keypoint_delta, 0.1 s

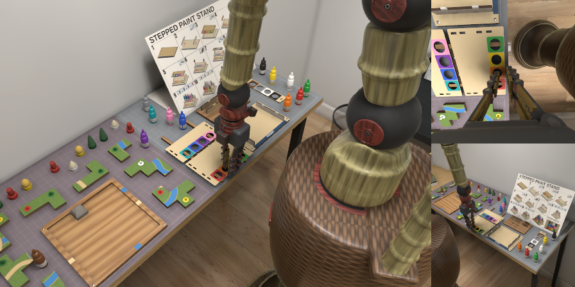R 44 879 758, 0 100 0, 74 1 -67, 18. Base. Camera 1722, 0 72 69, 100 0 0

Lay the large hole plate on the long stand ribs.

R500503501 B500500500
